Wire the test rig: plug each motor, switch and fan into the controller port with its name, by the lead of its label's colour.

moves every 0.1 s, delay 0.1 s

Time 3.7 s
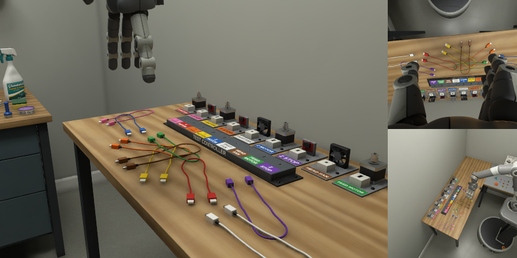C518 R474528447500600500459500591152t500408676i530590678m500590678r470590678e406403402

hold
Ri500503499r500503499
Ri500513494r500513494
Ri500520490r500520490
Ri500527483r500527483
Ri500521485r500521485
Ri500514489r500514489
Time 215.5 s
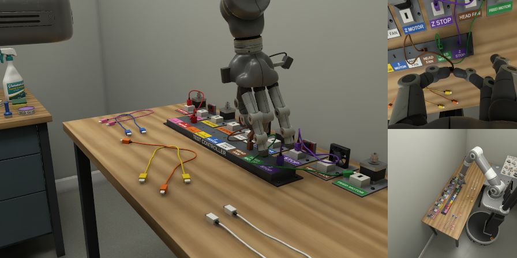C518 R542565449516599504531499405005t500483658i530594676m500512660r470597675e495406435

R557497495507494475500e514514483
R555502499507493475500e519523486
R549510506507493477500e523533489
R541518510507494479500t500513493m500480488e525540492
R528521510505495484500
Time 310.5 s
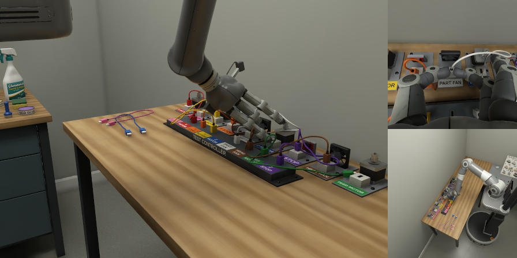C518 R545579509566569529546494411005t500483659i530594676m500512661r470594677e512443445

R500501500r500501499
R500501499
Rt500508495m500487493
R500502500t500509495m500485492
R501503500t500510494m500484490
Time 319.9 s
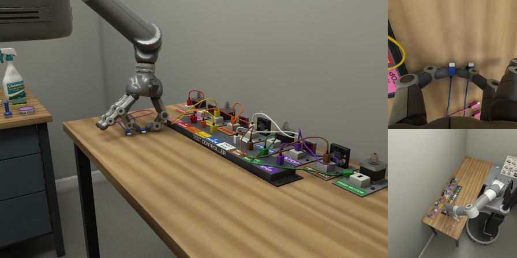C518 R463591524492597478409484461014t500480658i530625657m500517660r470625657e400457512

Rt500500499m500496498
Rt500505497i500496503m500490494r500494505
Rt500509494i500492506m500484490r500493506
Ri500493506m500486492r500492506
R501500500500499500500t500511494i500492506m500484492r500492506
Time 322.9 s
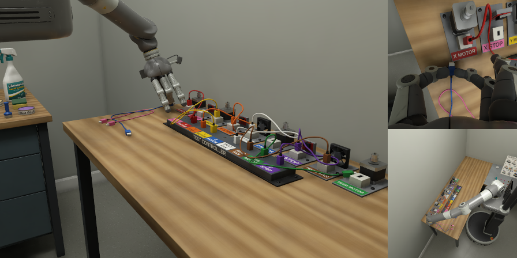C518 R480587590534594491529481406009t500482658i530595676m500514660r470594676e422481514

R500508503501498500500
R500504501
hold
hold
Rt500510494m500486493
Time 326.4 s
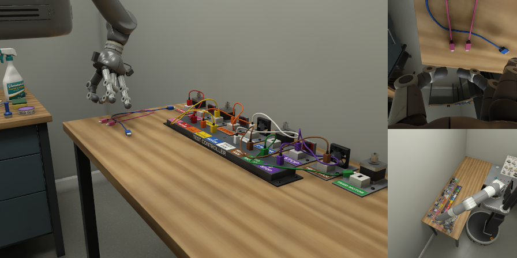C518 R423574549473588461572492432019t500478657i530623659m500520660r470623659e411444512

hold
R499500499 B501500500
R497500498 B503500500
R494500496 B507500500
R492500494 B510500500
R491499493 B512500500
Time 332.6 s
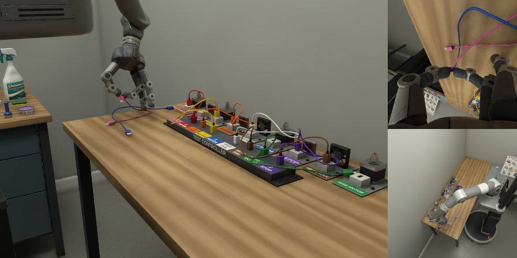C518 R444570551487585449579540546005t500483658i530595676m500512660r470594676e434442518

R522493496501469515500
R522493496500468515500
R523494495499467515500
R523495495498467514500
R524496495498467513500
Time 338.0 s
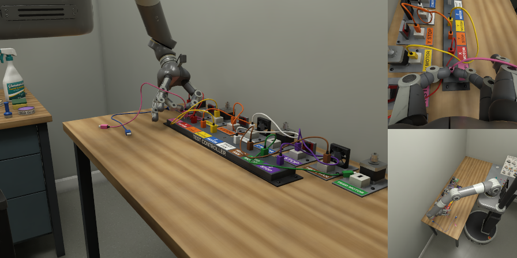C518 R495580544529570435412493453005t500484659i530595676m500512661r470595676e458466517

R499503498502496497500t500527480m500461466
R499505498i500501500m500460465r500501500
R500507497t500527479i500498500
R500509497t500528479r500499501
R500509497i500499500r500498501
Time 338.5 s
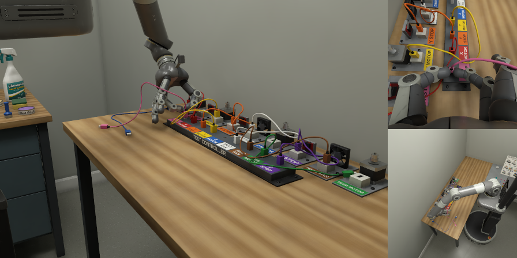C518 R495580544534571438414497450005t500484659i530595676m500512661r470596676e457463517

hold
hold
hold
R500508497
R500510496
R500510496499500500500
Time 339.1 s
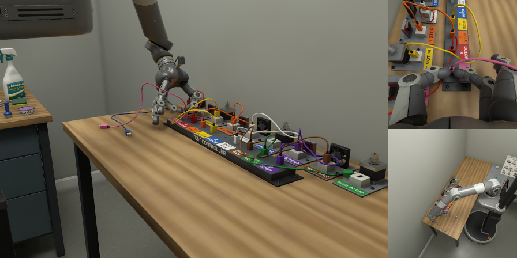C518 R495581544534571438414497449005t500484659i530595676m500512661r470595676e457464517

R500511496
R500508497
R500506498
R500505498
hold
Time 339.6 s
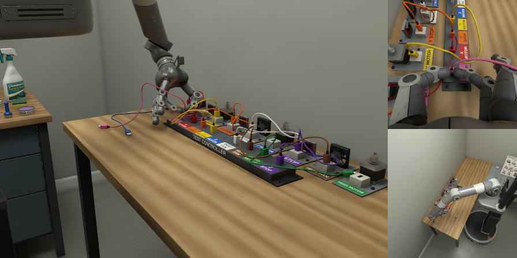C518 R495581544534570438414497450005t500484659i530595676m500512661r470595676e457464517

hold
R499502499t500525481i500502499m500463469r500503499
R499500500t500514490i500513493m500478484r500514492
R499499501t500499497i500518490m500500496r500517491
R499498502t500494499i500522486m500508499r500520487
R498495504t500493499i500518487m500510499r500517488
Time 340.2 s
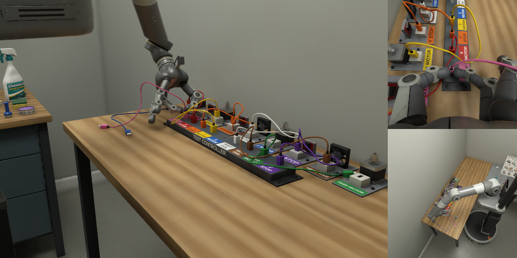C518 R495581544534570437414497450006t500483658i530609668m500512659r470610669e457464517

R496492507r500513490
R494488511t500498500i500506495m500503501
R494484514501500499500
R498482511506499497500
R503482506512499495500
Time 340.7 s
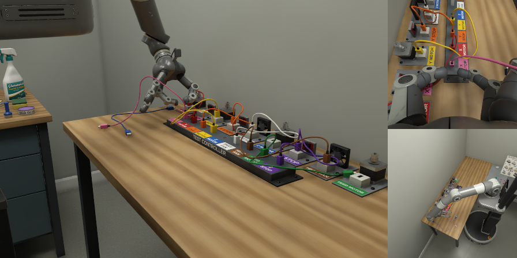C518 R492575550535571439414499449020t500477658i530624657m500520660r470624658e454463518

R506481504515499494500
R508479505515498494500
R510478506515498494500
R511477506515498494500
R513475506515498494500
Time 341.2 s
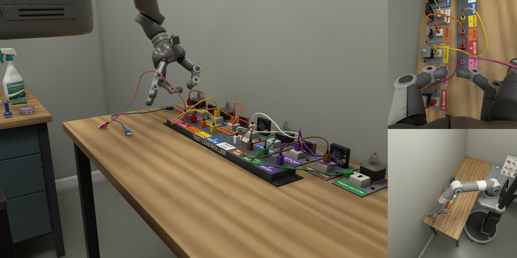C518 R497564553545580461417523450019t500478658i530625657m500520660r470623658e455438514

R515475506514499494500
R517479508509499496500
R518484509504499498500
R512491506
hold
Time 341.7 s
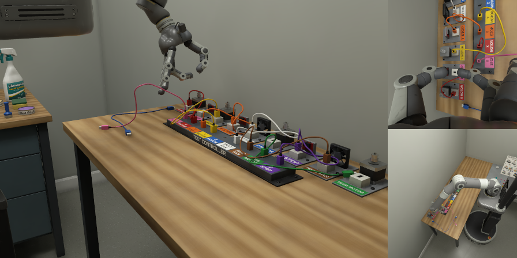C518 R505553558552582477420537453019t500478658i530625657m500520660r470623658e456423508

hold
R500500500
hold
hold
hold
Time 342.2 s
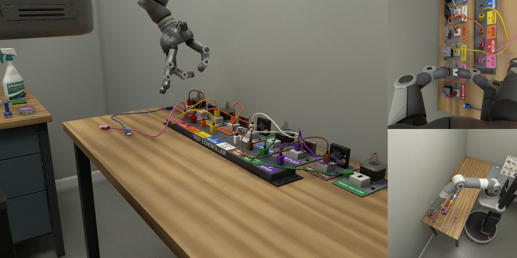C518 R506553558552582477420537453019t500478658i530625657m500520660r470623658e456423508

hold
hold
hold
hold
hold
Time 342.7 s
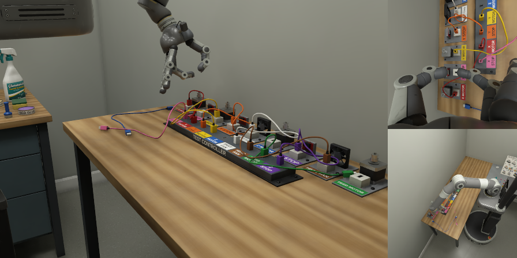C518 R506553558552582477420537453019t500478658i530625657m500520660r470623658e456423508

hold
hold
hold
R491498497504495501500
R480497493508490503500
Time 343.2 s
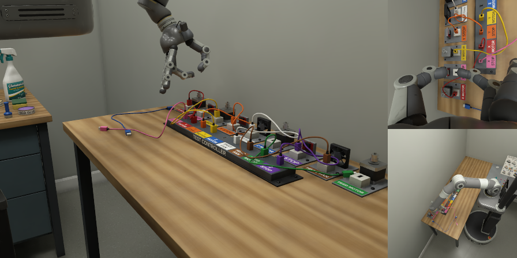C518 R505553558552583478420537452019t500478658i530625657m500520660r470623658e456423508

R466497486510485506500
R454499482511482508500
R446502480510479511500
R444505478509477514500
R449507478506477516500
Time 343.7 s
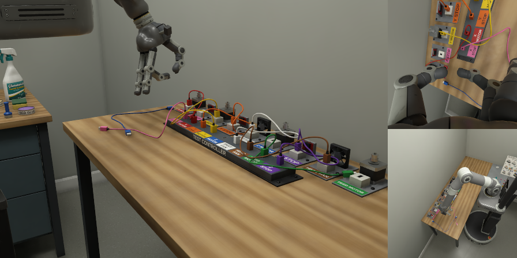C518 R482553550541591510434537435019t500478658i530625657m500520660r470623658e450404497

R455507481503479516500
R457509483502479517500
R453513481500475520500
R451516480498473522500
R456517483496475521500
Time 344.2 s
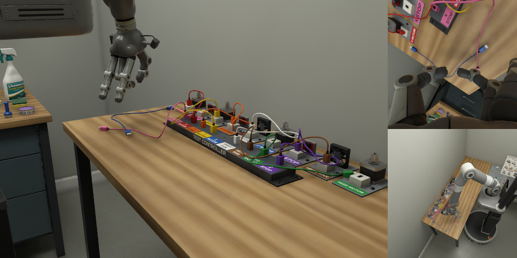C518 R455558539501597523458522412019t500478658i530625657m500520660r470623658e451397490

R459518484494477520500
R463519488493478519500
R467521489491478518500
R474522491491481515500
R481521495492486511500
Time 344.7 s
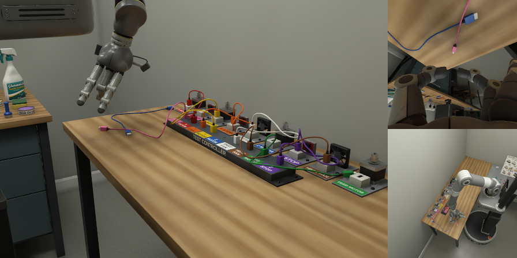C518 R433567530462592501495499400019t500478658i530625657m500520660r470623658e447407501

R490516497495491507500
R497511499498495504500
R499506500
hold
R500500500500500500500
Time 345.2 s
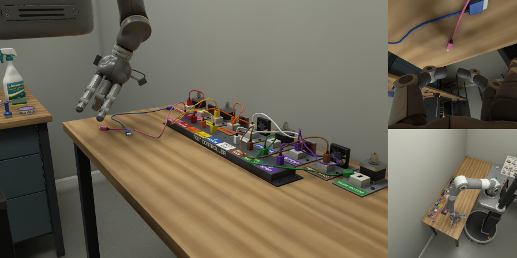C518 R428574528454588490507492401019t500478658i530625657m500520660r470623658e448419508

hold
R501500500
hold
hold
R507502500498510509500
R514505501497518517500
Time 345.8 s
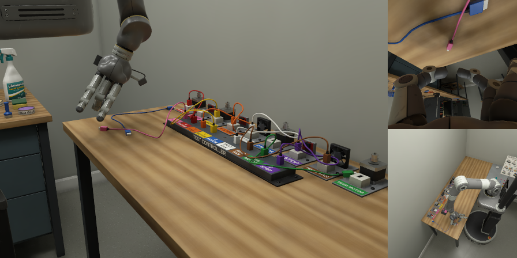C518 R428574529452587490506492400019t500478658i530625657m500520660r470623658e448419508

R517508501497519519500
R513511500498517517500
R507514500498512512500
R505517500499508507500
R502521500500504504500
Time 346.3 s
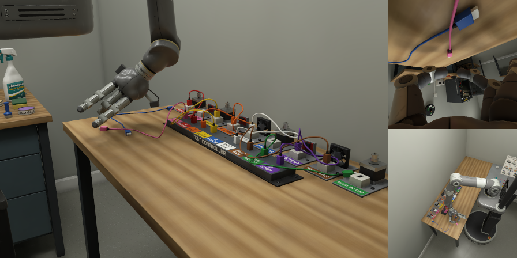C518 R434579529429570503480484403019t500478658i530625657m500520660r470623658e472433505

R501523500
R500520500
R500514500
R500509500
R501505499t500506500m500496500
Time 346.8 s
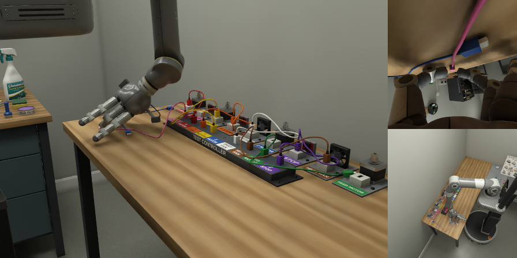C518 R434589529427569505478483404019t500478658i530625657m500520660r470623658e477445506

Rm500495500
R500502499m500495500
Rt500504500m500495500
Rm500495500
Rt500503500m500495500
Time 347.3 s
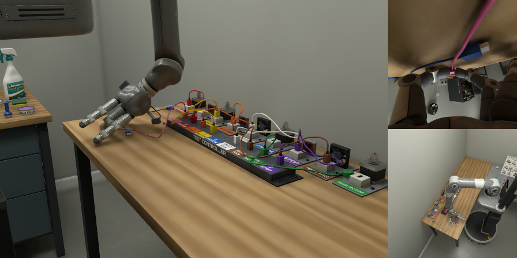C518 R435590529428569505478484404007t500483658i530625657m500514660r470623658e477446507

Rt500499500m500499499
Rt500503498i500497503m500493496r500499500
Rt500507495i500493506m500487491r500496504
Rt500510494i500493506m500483489r500493506
R500500500i500492506r500492506
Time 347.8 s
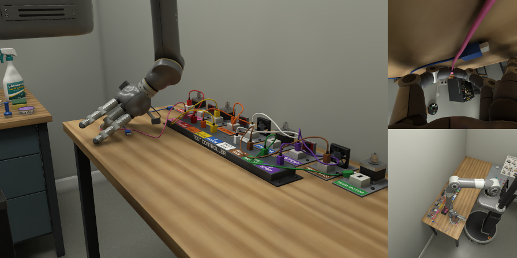C518 R435590529428569505478484404005t500484657i530620661m500512660r470619662e477446507

R500497499t500511494i500492506m500481489r500492506
R500492500i500492506r500493505
R500486500t500509495i500492505m500486492r500493505
R500481499t500506497i500492505m500492496r500494504
R500479500i500492505r500497502
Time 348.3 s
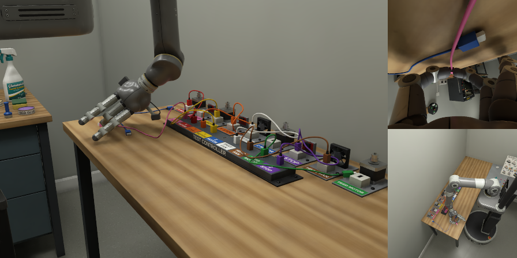C518 R435586529428569505478484404004t500484658i530608669m500511660r470609670e476443506

R500480500t500506496i500492505r500500499
R500487500r500500499
Rr500498501
Rr500493504
hold
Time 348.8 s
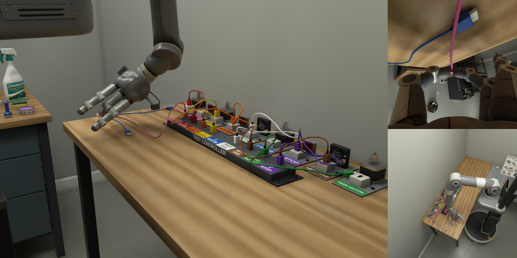C518 R435579529428569505478483404004t500484658i530600675m500511660r470605671e475435504

R501499500500499499500
R505493502502497495500
R512485505505494489500
R523480509509490483500e478461494
R534477513512487478500t500507496m500491495r500498500e474457491
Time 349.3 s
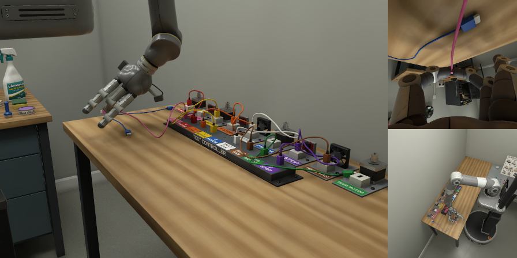C518 R441574532439579505485494401004t500484658i530600675m500511660r470599675e469425503

R542477517514487475500e473458489
R547478519515487473500t500508495m500489494r500498501e476462487
R550481520514488472500t500509495m500487493r500498501e481469487
R551483521512490472500t500510494m500486492e486476488
R551486522510492472500t500511493m500484490e490484491
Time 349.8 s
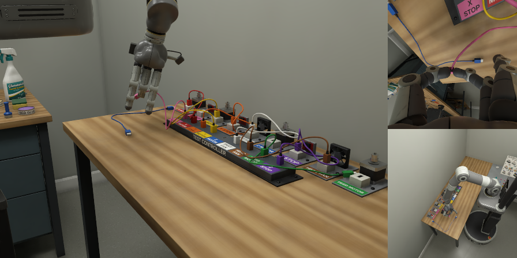C518 R464564541475595517510520403004t500484658i530600675m500512660r470596676e460409497

R551489523509493471500t500512492m500482489r500499500e494491495
R550494525506494469500
R549499525503494467500t500513493m500480488
R546505526500494466500
R542511525497494466500
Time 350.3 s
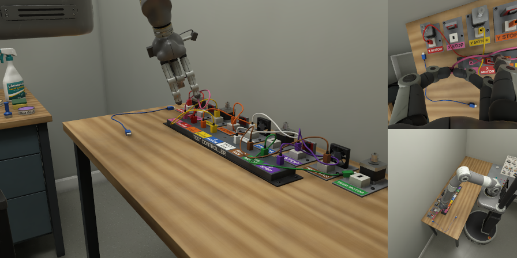C518 R493560555525592529536519409004t500484659i530600675m500511661r470595676e455406497

R534517523495494468500e457546539
R526522520495494472500e463552534
R520523514497495479500e473549526
R514521509499496486500
R508516505500498492500
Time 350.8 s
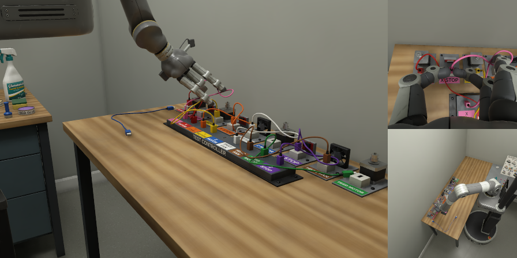C518 R509570566562573529549492413004t500484659i530600675m500511661r470595676e437428514

R504511501501499496500m500482489r500499501
R501505501t500511493m500484490
Rt500508495i500499500m500489494r500498501
Rr500499500
Ri500499500
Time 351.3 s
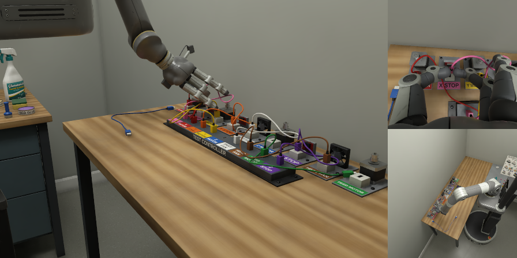C518 R511573567566569530550490414004t500484659i530599675m500511661r470594677e435436517

Ri500498501
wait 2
R498505498500499500500
R496510497500498501500
R496511498500498501500
R498508500
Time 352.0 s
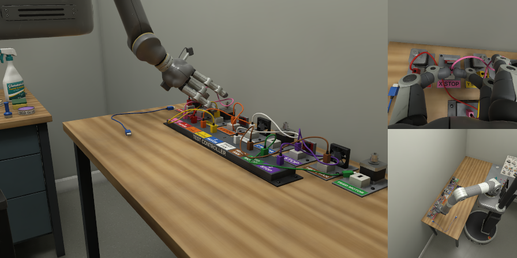C518 R510576566565570531551490415004t500484659i530596676m500511661r470594676e436437517

R499506500
R500504499
hold
R500501499
R499501500
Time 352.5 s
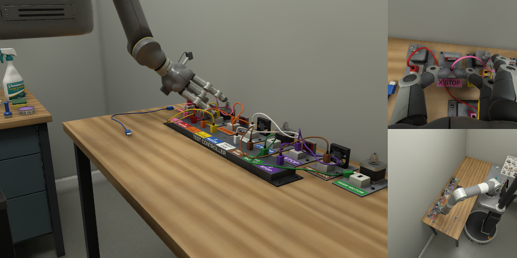C518 R509579566564570532552491415004t500484659i530596676m500511661r470594676e437439518

R499502501
R500501501
R501501499i500499500r500501500
Rt500509494m500487492
R499502500t500508495i500499500m500488493
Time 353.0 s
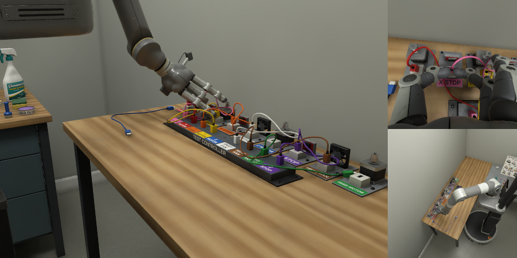C518 R509579566564570532552491415004t500484659i530596676m500511661r470594676e437440518

R500502500t500509495i500499500m500486492
R501502501t500510494m500485491
R501502500t500511493m500483489
R500502499t500513492m500481488
Rt500514492m500479487
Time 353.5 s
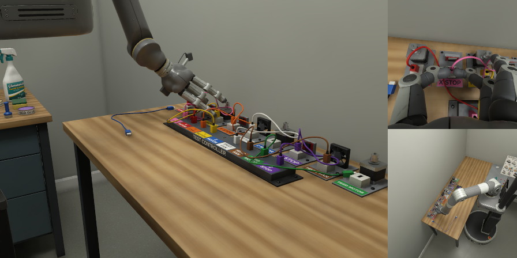C518 R509580566564570532552491415004t500484659i530594676m500511661r470595676e437440518

hold
hold
R501502500499501499500t500520487i500503499m500470478r500502499
R501503501499502499500t500527480m500461466
R502505501t500527479i500501500m500460465r500501500
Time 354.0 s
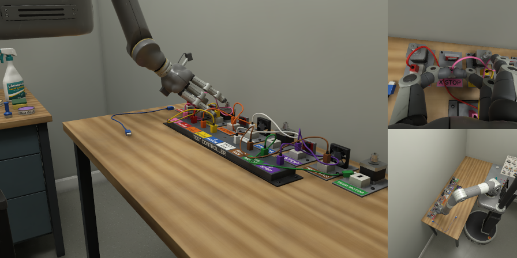C518 R509580566565569531551490415004t500484659i530596676m500512661r470596676e436441518

R503507500m500460464r500499500
R503509500t500528478i500498501r500498501
R503510500
hold
R502509499499500500500
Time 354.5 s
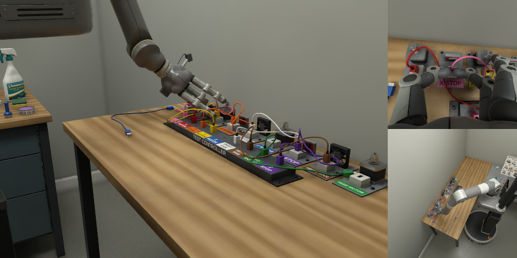C518 R509580567565569531551490414004t500485659i530595676m500512661r470596676e435442518

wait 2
R502506499t500525481i500498500m500463469r500498501
R501503499t500522484i500497501m500466474r500497501
R502502498500502500500t500520487i500497501m500470479r500496501
R502502498501504501500t500516489m500475483r500497501
R502502497502504501500t500514491i500499500m500478486r500499500
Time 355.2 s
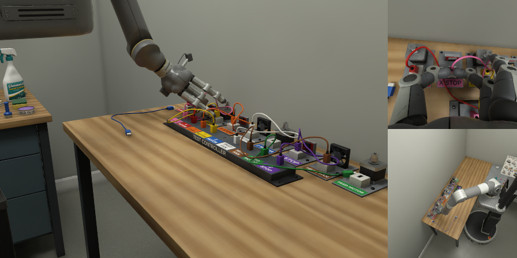C518 R509580567565570529550490414004t500484659i530592677m500512661r470592677e435442518

R502502497502504501500t500513492i500501500m500480488r500501500
Ri500502499m500481488r500502499
Rt500512493m500482489
hold
Rt500511493i500501500r500501500
R502504499t500514492i500503499m500479487r500503499
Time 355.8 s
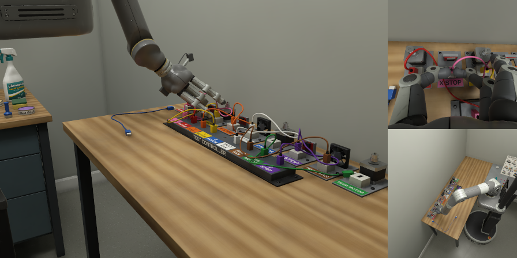C518 R509580566566570528546493411004t500485659i530593677m500512662r470594676e436441518

R503510500t500521485i500505498m500468475r500505498
R504516501t500527479i500503498m500460464r500503499
R504516501i500501500r500499500
Rt500527480i500498501
R502508499r500497501
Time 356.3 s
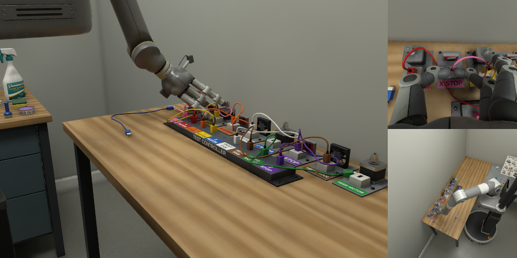C518 R510582566566570529546493411004t500485658i530597675m500513661r470596675e436443519

R501505499
R501504499
R501504499
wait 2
R501502499t500525481i500502499m500462468r500502499
R500500499t500513490i500513493m500478483r500512494
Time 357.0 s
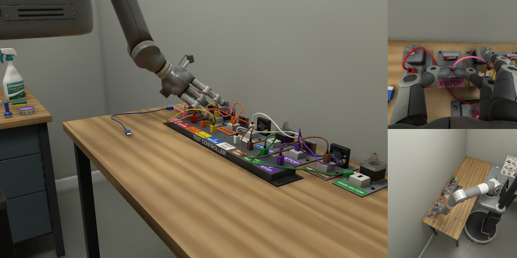C518 R509581566566570528546493411004t500485659i530596676m500512661r470596675e436443518

Rt500498498i500521487m500499496r500522487
R499499499t500493500i500524484m500508499
R496496498t500492500i500518487m500510500r500517487
R492492497t500494500i500509493m500509501r500512490
R488487496t500497500i500503497m500503500r500510491
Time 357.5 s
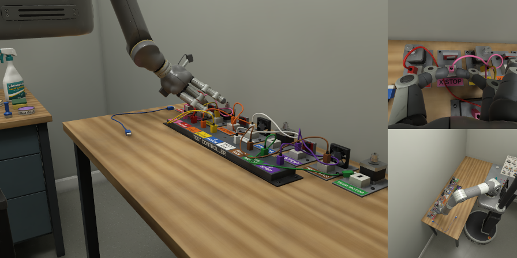C518 R508580566566570528546493411017t500479658i530623658m500519660r470620660e435442518

R483480494500501500500i500501499r500504497
R477465491500504502500r500500501
R472451488500507506500t500501500e490445479
R472449488500511511500t500501500e503440472
R475453489501514515500e518443468
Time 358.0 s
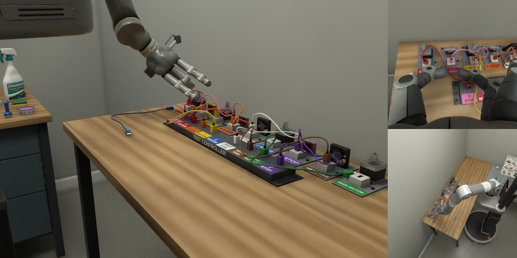C518 R496562561563574524540496408020t500477658i530625657m500521660r470625657e429424513

R480462491502517518500
R486471494504519521500
R489479496506520523500
R493486500509522524500
R496492502511524525500
